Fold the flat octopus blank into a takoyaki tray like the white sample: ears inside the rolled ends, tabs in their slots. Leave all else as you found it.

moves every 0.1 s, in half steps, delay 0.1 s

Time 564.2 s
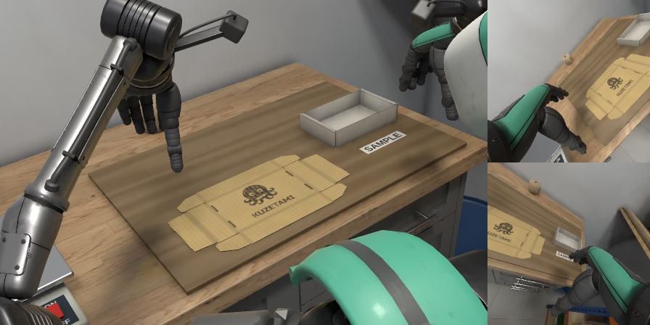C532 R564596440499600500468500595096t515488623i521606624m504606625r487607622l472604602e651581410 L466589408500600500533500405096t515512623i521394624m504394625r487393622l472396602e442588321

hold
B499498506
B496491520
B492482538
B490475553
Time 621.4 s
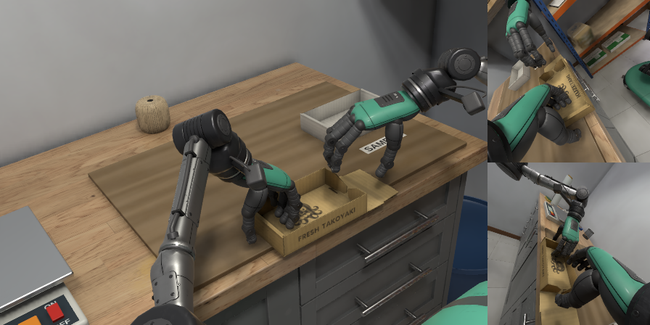C532 R539623438465593491409464482061t515509625i521585626m504585626r488585622l473587609e651614421 L499638419493600496417492445056t515489625i521418625m504418625r488417621l473414609e476606330

R524502519496464516500t500509500i500495500m500495500l500495500
R522502520496466516500t500503500i500495500m500495500r500495500l500495500
R513502513499478510500t500502500i500495500m500495500r500495500l500495500 Li501496500m501497501
Rt500502500i500498500m500499500l500497500
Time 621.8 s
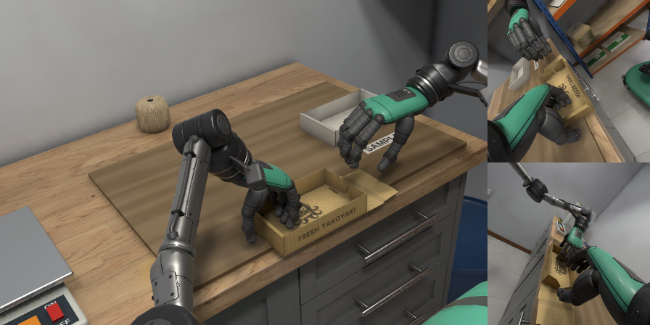C532 R543624440458589481419454463047t515516625i521578626m504578626r488579622l473580609e649617420 L499638419493600496417492445057t515489625i521418626m504417625r488417621l473414609e476606330

Rt501514498i500493499m500497499 Li501495500
Rt500502500i500498500m500499500 Li500495500
R504504504498500502500t500499500i500498500m500497500r500497500l500497500 Lm500497501
R529522515495496508500t499500500i500496500m500495500r500495500l500495500
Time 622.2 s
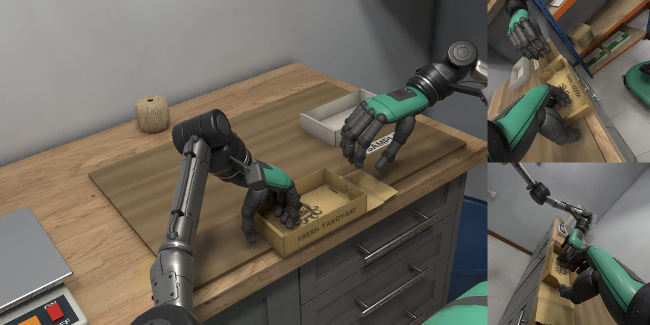C532 R544624441457588480420453463039t515521624i521574625m504575625r488575622l473577609e649617420 L499638419493600496417492444057t515489625i521418625m504417625r488417621l473414609e476606330

R556544526493492511500t500503500r500495500l500495500
R560566526i500495500m500495500r500495500l500495500
R546574523500500500500t500502500i500499500m500499500r500496500l500496500e530510481 Lm499497501
R521560512502504496500t501514497i500492499m500496499 Li500495501
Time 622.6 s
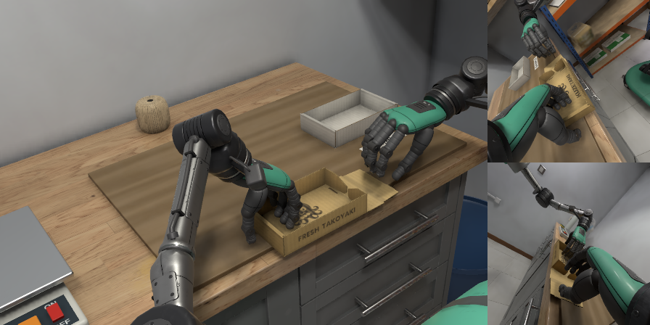C532 R554636445454586477423449462030t515524624i521569625m504570625r488569622l472571609e655620415 L499638419493600496417492444057t515489624i521418625m504417625r488417621l473414609e476606330

R502536504500504498500t500499500i500499500m499500500
R488518497t501510498i500494499m500496500 Li500494501
R481506492t499495502i500502501m500499501 Li500494500
R475498489
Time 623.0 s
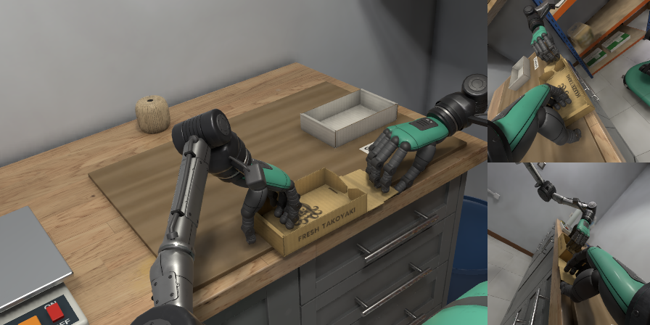C532 R553640444455586478422450463020t516531623i521565625m504567625r488568622l472570609e655622415 L499638419493600496417492445057t515489624i521418626m504417625r488417621l473414609e476606330

R475492487t499496501i500501500r500498500l500498500 Lm500498501
R479486492500498502500t500498500i501500500m500499500r500499500l500499500
R484478498498496504500t500501500i500499500m500498500r500498500l500499500
R486470499495494508500l500499500
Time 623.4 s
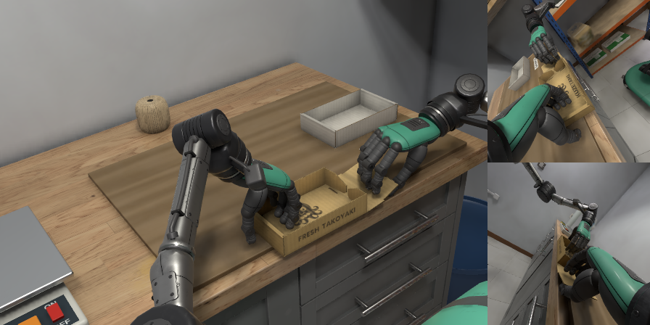C532 R549637442454586477423449462026t515526625i521566625m504566626r488567622l472569609e652622415 L499638419493600496417492445057t515489624i521418626m504417625r488417621l473414609e476606330

R484466496495492512500r500498500l500498500
R480468496493492513500t500506498i500498499m500499499r500494500l500494500
R474470499493490511500t500511497i500495499m500498499 Li501493500
R466472498495490510500t499503500i500499500m500499500r500501500l500501500
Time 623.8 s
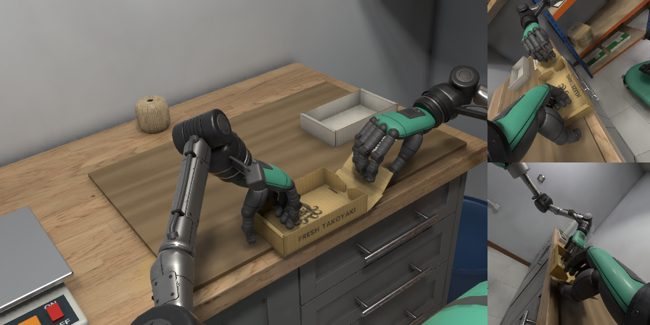C532 R545630441449580470430441460019t516530624i521563625m504565625r488561622l472564609e647623417 L499638419493600496417492445057t515489624i521418625m504417625r488417621l473414609e476606330

R462478500495492510500
R460484500495492508500
R460488498496494504500
R464490496e473494509
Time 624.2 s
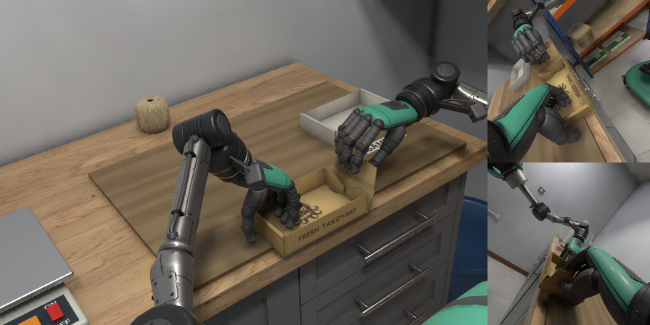C532 R537626440447577465436436458021t515529625i521564625m504564625r488565622l472567609e638623419 L499638419493600496417492445057t515489624i521418625m504417625r488417621l473414609e476606330

R474494499e483494506
R506500517e502494504
R540502536e518490502
R560502544505500492500t499501499 Li500493500
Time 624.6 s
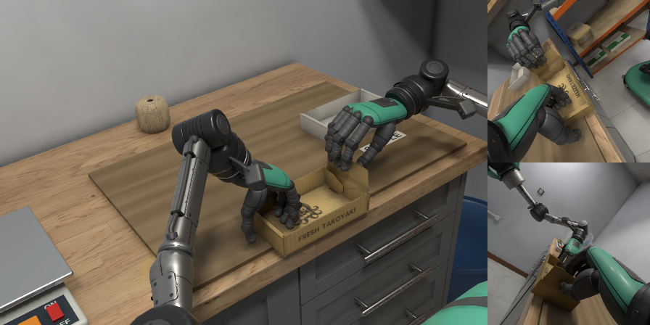C532 R538625443447577465436436458020t515529625i521564625m504564625r488565622l472567609e638622420 L499638419493600496417492445058t515489625i521417625m504417625r488417621l473414609e476606330

R564500545512500485500t500500499
R569504548514500481500
R571510550512500479500
R549530535510500481500
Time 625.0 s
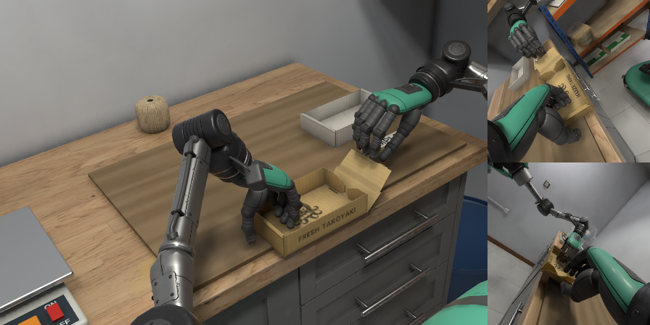C532 R553626452456585472429448453020t515529624i521564625m504564625r488565622l472567609e643616421 L499638419493600496417492445058t515489624i521416625m504417625r488417621l473414609e476606330

R520546516507500487500
R502536504505500492500
Li500496500m500498500
R498502502
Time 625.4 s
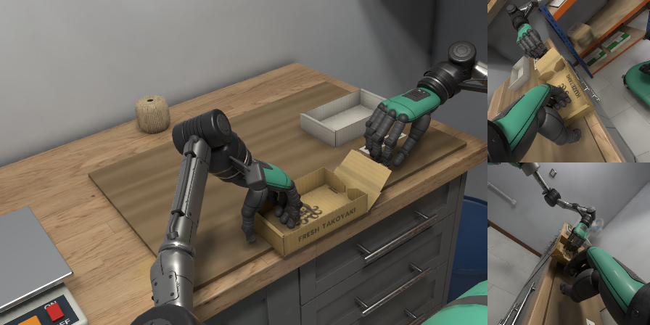C532 R555633454462589475425454452020t515529624i521564625m504564625r488565622l472567609e644616421 L499638419493600496417492445058t515489624i521415625m504417625r488417621l473414609e476606330

hold
Li500497500
hold
Li501498501
Lm500498501
hold
Li500498500
Li500499500m500499501
hold
R486502495t500501500
R464502478498500502500t501505499i500497499m500498499
R447496466496500504500t501500500i500499500m500499500e486508501
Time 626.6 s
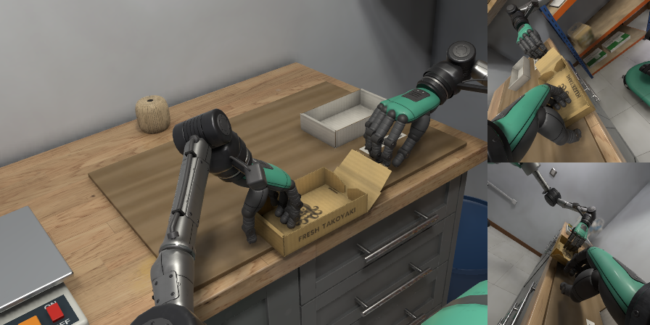C532 R554633453462589475425454452019t515529624i521564625m504564625r488565622l472567609e643617421 L499638419493600496417492445058t515489624i521417625m504418625r488417621l473414609e476606330

R441490464495500506500t501504499i500498499m500502501e482506502
R441490464496498504500t500498501i500502501m500506503 Li500498501m500497501
R447482468m500504502
R455488473500500500500m500504501
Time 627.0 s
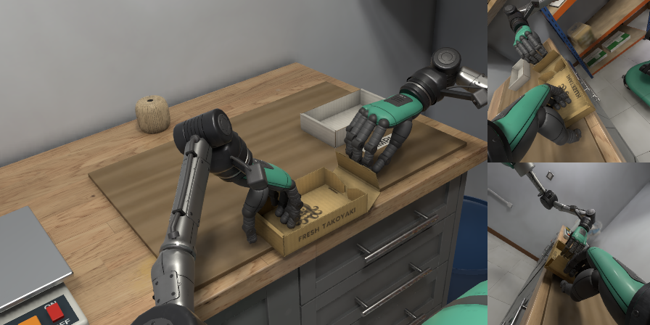C532 R542630446459587472427450453017t515531624i521563625m504563625r488565622l472567609e639618421 L499638419493600496417492445058t515489624i521416626m504417625r488417621l473414609e476606330

R460500476504500496500
R468510481507500489500 Li501500500
R473518485512500481500m500499500
R477522488517500476500
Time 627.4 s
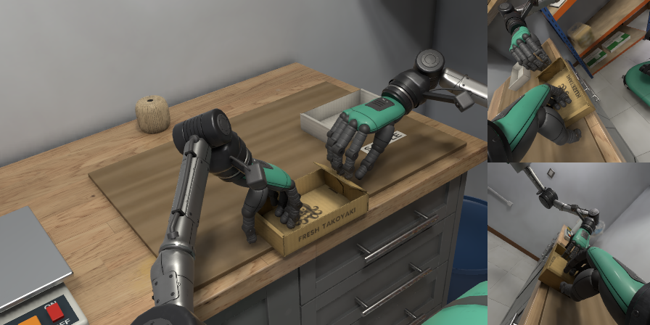C532 R535630441463590475425456451020t515529624i521563625m504565625r488565622l472567609e634617422 L499638419493600496417492444058t515489624i521417626m504417625r488417621l473414609e476606330

R483524490519500472500
R488522495519500470500 Li500499500m500497500
R492520499519500468500 Li500501500
R494516501521500468500
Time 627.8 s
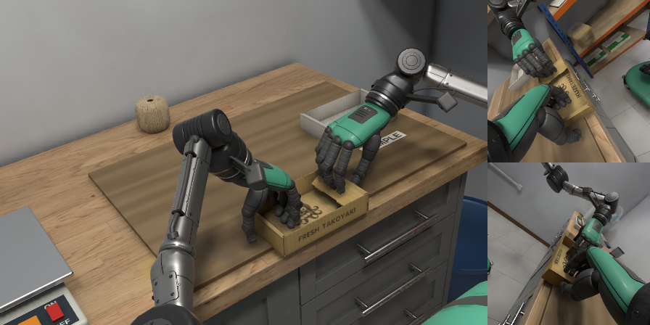C532 R533634439483598488418479446020t515529624i521564626m504565626r488565622l472567609e629613425 L499638419493600496417492444058t515489624i521416625m504417625r488417621l473414609e476606330

R496510502521500468500 Li500501500
R498508502519500472500e477468510
R502504502514500477500
R502502504510500485500m500499499
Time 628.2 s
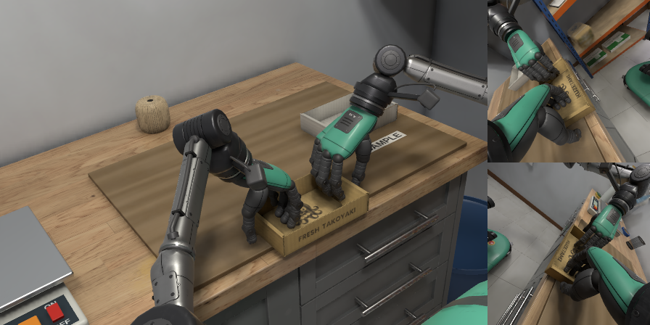C532 R533636440504600502417505445020t515529624i521565626m504565626r488565622l472567609e624607427 L499638419493600496417492444058t515489624i521416625m504417625r488417621l473414609e476606330

Ri501499499 Li500502501m500498501
hold
hold
Rt500505500i499500500m499500500r500495500l500494500
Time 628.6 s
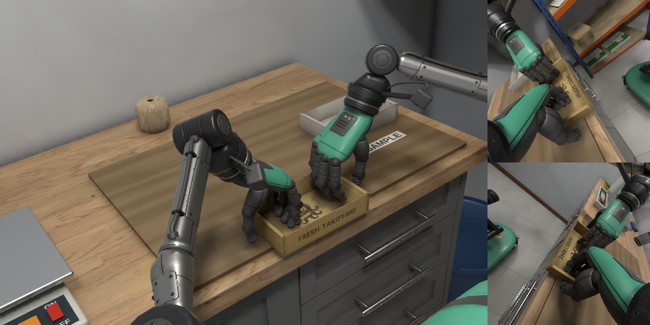C532 R533636440509599505417510445020t515530624i522565625m504565625r488565622l472567609e623606427 L499638419493600496417492444058t515489624i521416625m504417625r488417621l473414609e476606330

Ri499501500m499500500
Rt500505500m500499500r500495500l501494500 Lm500497501
Rt500504500m501500500r500500499l501494500 Li500502501
Rt500504500r500501499l500494500
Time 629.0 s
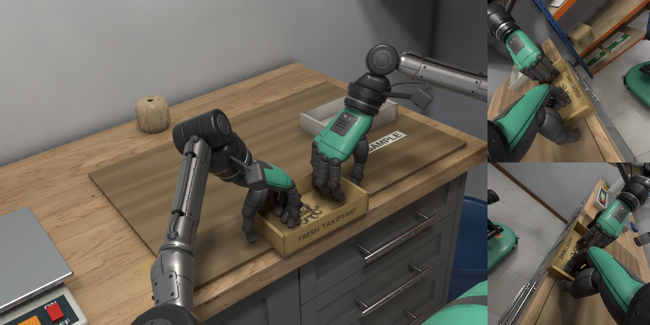C532 R533636440508599505417510445015t515535624i521566625m504565625r487562622l473559609e623606427 L499638419493600496417492444058t515489624i521416626m504417625r488417621l473414609e476606330

Rt500504500l500494500
R500502502t500500499l500499500 Li500502500m500498501
Rt501509497i500495499m500496499r500498500l500507500 Li500502500
Rt502518493i500491498m500494498r500497499
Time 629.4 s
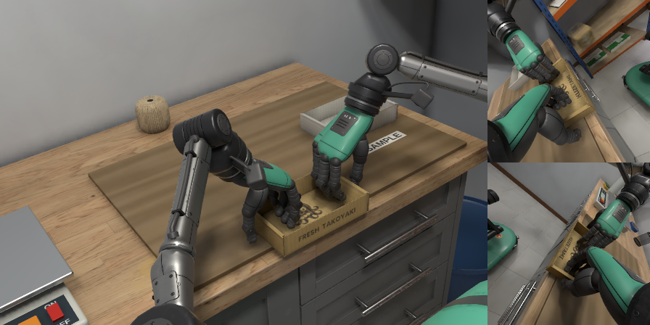C532 R534636440508599505417510445012t516538624i521565625m504565625r487563622l472559610e623606427 L499638419493600496417492445057t515489624i521417626m504417626r488417621l473414609e476606330

Rt502524490i500488496m500493497r500496499 Li500502500
Rt502522490m500493497r501496499
hold
Rl500499499
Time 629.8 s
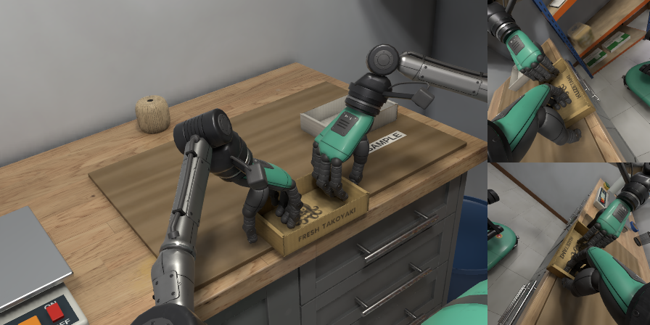C532 R534637440508599505417510445007t516541623i521562624m504563624r488562621l472562610e624606427 L499638419493600496417492445057t515489624i521418626m504418625r488417621l473414609e476606330

Rt502520491r500497499
Ri499492498m500496499r500497499 Li500501500
Rr500497499
hold
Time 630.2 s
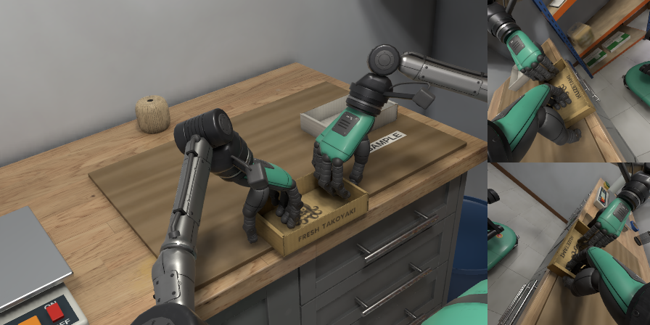C532 R534637441509599505417510445002t515543622i520560624m504560624r488560621l472561609e624606427 L499638419493600496417492445057t515489624i521418625m504418625r488417621l473414609e476606330

Lm500496501
Rm500497499
hold
Ri500493498 Li501500500
Rt502519492 L496510496
L497492494m499496501
R490498503 L494484499i500501500
R486498515i500492497m501496499r500497499 L491486513i499500500m500499500
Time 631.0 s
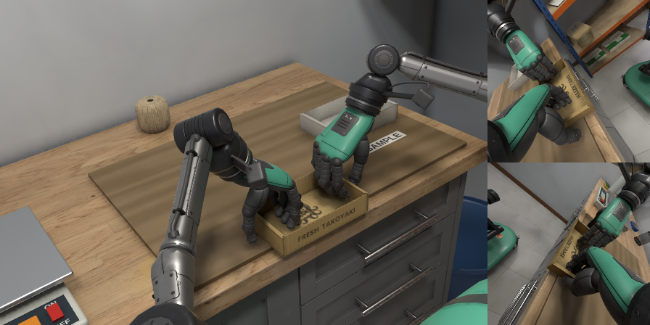C532 R533637441509600505417510445002t516544622i521560624m504560624r488560621l472561609e623606427 L499637419492600495417490445059t515489624i522418625m504414626r488417621l473414609e476605330

R485500525i500490497 L486494523m501502499
R483500526 L485500527m501503499
R483500526m500495498 L483500526500498500500
R481500526502498500500 L483500524
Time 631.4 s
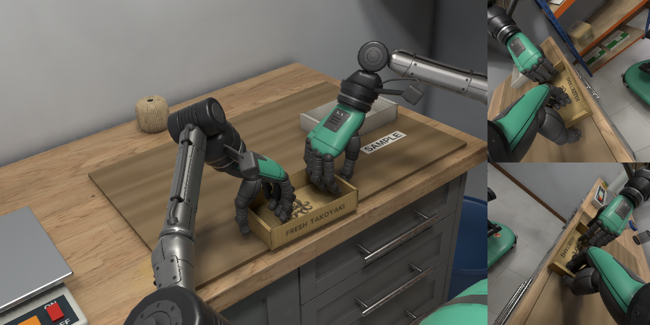C532 R530636445509600505417510445001t516544622i521560625m505560624r488560621l472561609e617604426 L496636423492599494417490445058t515489624i521418625m504416625r488417621l473414609e479603335

R486504521 L486502519
R493512509 L493512509
R498518502 L498518502
R500524502 L502520500
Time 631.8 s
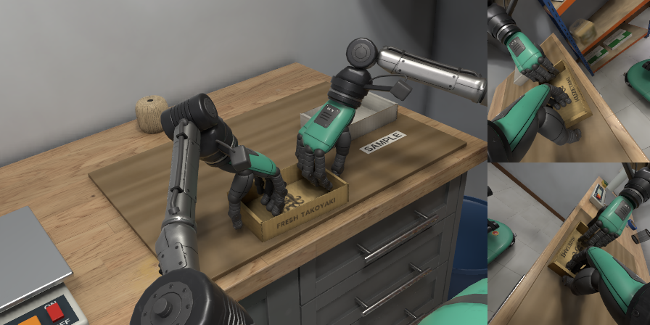C532 R528637449508600506417510444001t516544622i521560625m504560624r488559621l472561609e614604426 L494638426492599494418490444057t515489624i521418625m504417625r488417621l473414609e480603337

R500532502 L500516502
R500538502 L498516502
R500540502t502520491r500499500 Li501498501
Li501497501
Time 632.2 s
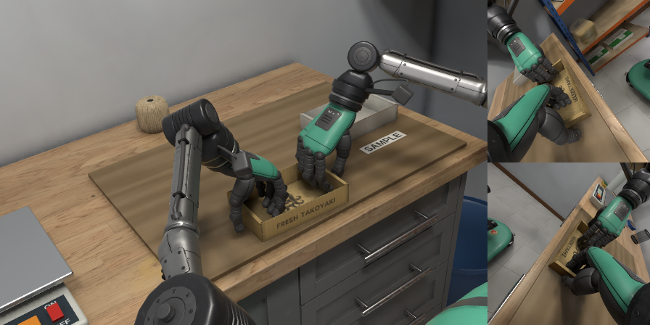C532 R528639449507600506417509445001t516543623i521560624m504559623r488558620l472561609e615605426 L494638426492600495418491444056t515489624i520419625m504418625r488417621l473414609e480603337

hold
hold
R502520502t501510496i500496499m500498500 Li501496500
R502510502t500501500i500500501m500500501r500500499 Li501495501
R500502502t500499500i500501500m500501500r500501500l500501500
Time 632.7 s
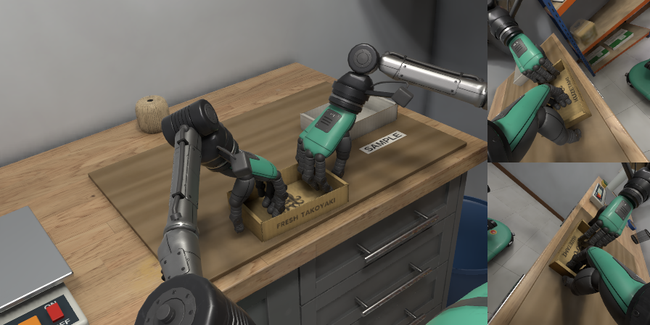C532 R528639448507600506417509445002t516543623i521560624m504560624r488559621l472561609e615605426 L494638426493600495418492444056t515489624i521419625m504417625r488417621l473414609e480604337

R500490502498502498500i500500499m500500499 Lm499499501
R498462502496508504500i500500499m500501499l500501500 Li500494500
R498436502495512510500t500500499i500501500m500501500r500502500l500502500
R505442507493508511500t500491500i500506501m500506501r500506500l500505500
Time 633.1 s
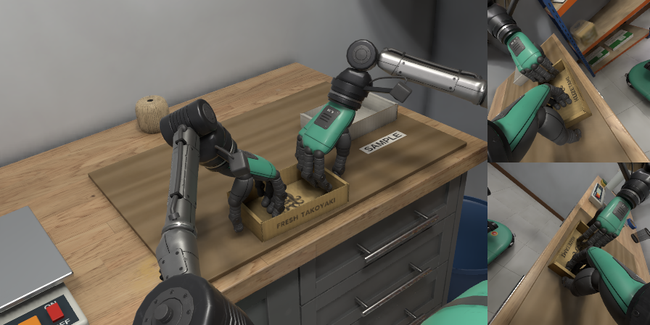C532 R528632449505600503415506448006t516540623i521561624m504561623r488560621l472563609e615603427 L494638426493600495417492444057t515489624i521419626m504417625r488417621l473414609e480604337

R513466513493504511500t499487500i500507501r500506501l500505500
R514492518495502508500t499489501i500504501m500504501 Li500493500
R511508513m500500501l500502500
R505518507t500498501i500499500m500500501r500501500
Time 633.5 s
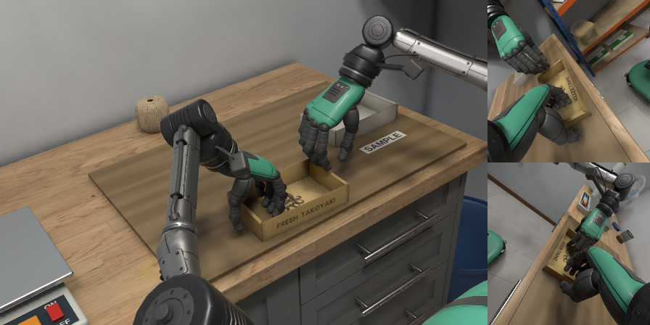C532 R530627451500600500413500450023t515529623i521567625m504566625r488566621l472568609e619603427 L494638426493600495417492444057t515489624i521419625m504417625r488417621l473414609e480604337

R500522504 Li500492500
R498522502 Lm501500500
R500522502e504502500
R502522504 Lm500501500
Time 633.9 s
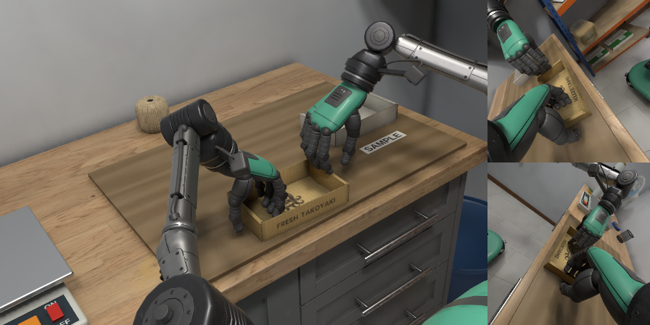C532 R530630451499600500414499450023t515527624i521566625m504564623r488567621l473569609e619604427 L494638426493600496418492444058t515489624i521417625m504416625r488417621l473414609e480603337

Rm499503503
Rm499504503
Rm499505504
R505514507t500498500i499503500m500508504r500503500l500503501 L498510502t500502500i500491500m500499501r500498500l500498500
R513480509i499503501m500509505 L489488507498506504500
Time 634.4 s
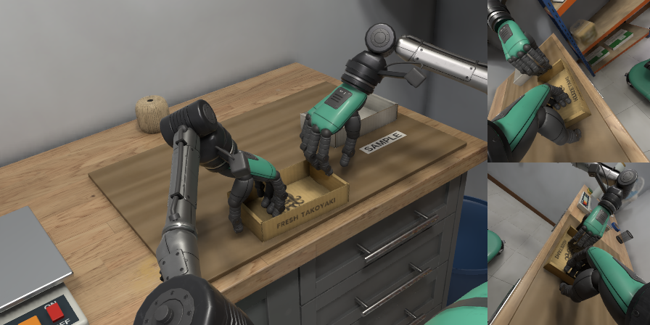C532 R530630450498600500414499450022t515527624i521566625m504564623r488567621l473569609e620604427 L494638426493600495418492444058t515489624i521417625m504417625r488417621l473414609e480603337

R521446512t500497500i499504501m500511505r500503500l500503500 L479460512498512504500t500503500i501490499m500497500r500497500l500498500
R529434511498510498500t500492500i500507500m500511501r500507500l500507500 L477426506500510498500t500503500i500498500m500496500r500497500l500498500
R538444506500522498500t500498500i501501499m500499498r500501500l500501500 L481412488503502494500t500504500i500502500m500496500r500496500l500497499
R542456502500528500500t500495500i501504500m500501498r500505500l500505500 L475426471505490494500t500508500i500498501m500493500r500492500l500494498
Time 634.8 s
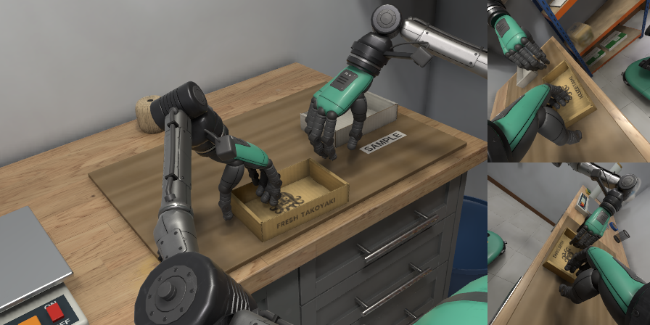C532 R535621453500600499411500454038t515522624i520573626m504577627r488573621l473575609e624600428 L490628427493600495414492449068t515493625i521408625m504413626r488413621l472411609e480597340

R540458502500528500500t500498500i500502500m500498498r500502500l500502500 L464444462504478496500t500504500i500501500m500497500r500496500l500496499e463488452
R540462506500528500500t500492500i500507500m500506499r500508500l500507500 L456458457505472494500t500507500i500495500m500493500r500493500l499493497
R536464506500526500500t500488500i500511500m500511500r500511500l500511500 L456460457503472494500t500504500i500497500m500496500r500497500l500496498
R524476503500518500500t500484500i500515500m500515500r500515500l500514498e528486501 L458460457503472494500t500508500i500492500m500492500r500492500l500493497
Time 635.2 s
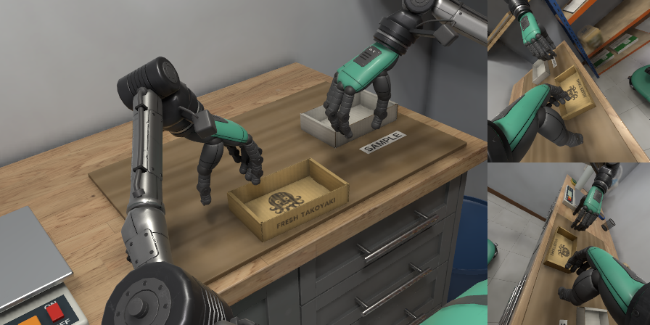C532 R544611454500600500403500475051t515514624i521580626m504580625r487581622l472584610e634598429 L481616418498600499425497434082t515501625i521405626m504405626r487404622l472404606e473596329

Rt500483500i500517500m500517500r500516500l500513496 L462460460502474496500t500511498i500493499m500489499r500489500l500492496
Rt500483500i500517500m500517500r500517500l500512495 L475474473502482496500i500493499
Rt501485498i500512499m500515500r500515500l500510495 L489492491i500495499
Ri500508498l500507497
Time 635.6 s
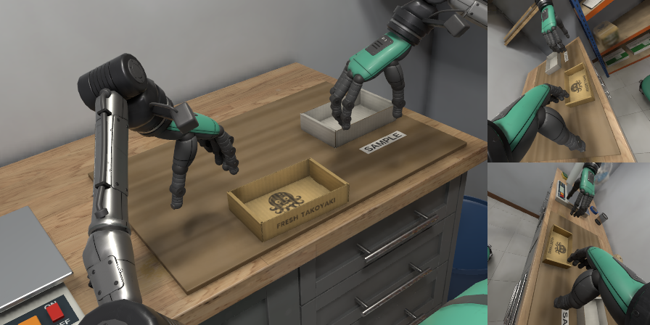C532 R545610454499600500402499479092t515494625i521601626m504600626r487600622l472599605e636597429 L476610413500600500434501425096t515511623i521396625m504395625r487394622l472397603e470595322

hold
hold
Rl500501499
R500498498
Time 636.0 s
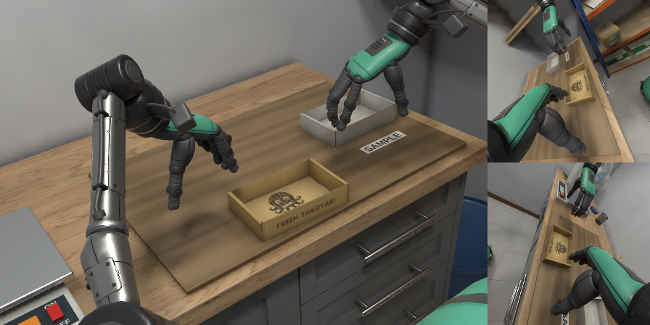C532 R545610454500600500402500479096t516488623i521603625m504606625r487606622l472604603e636597429 L476610413500600500434500425096t515512623i521394624m504394625r487394622l472396603e470595322

R500498498
R502498498
hold
hold
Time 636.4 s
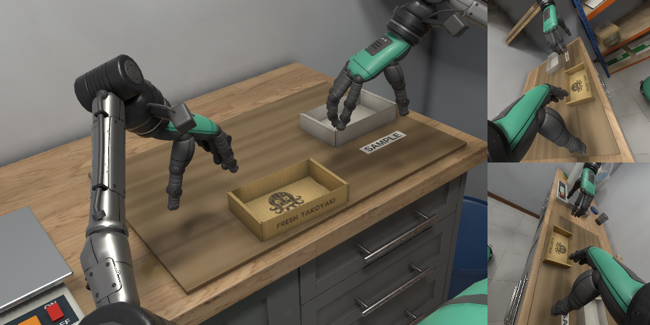C532 R545610454500600500402500479096t515488623i521603625m504606625r487606622l472604602e636597429 L476610413500600500434500425096t515512623i521395624m504394625r487394622l472396603e470595322

hold
hold
hold
hold
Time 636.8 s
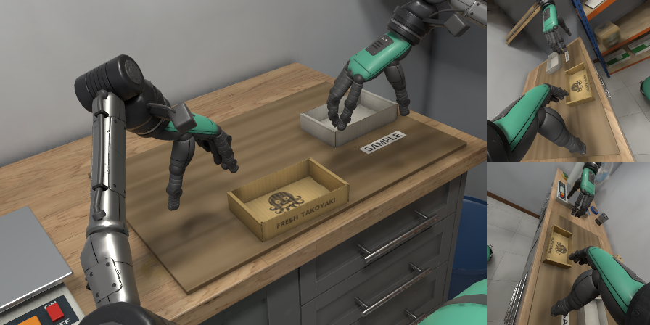C532 R546610454500600500402500479096t515488623i521604625m504606625r487606622l472604602e636597429 L476610413500600500434500425096t515512623i521395624m504394625r487394622l472396603e470595322

hold
hold
hold
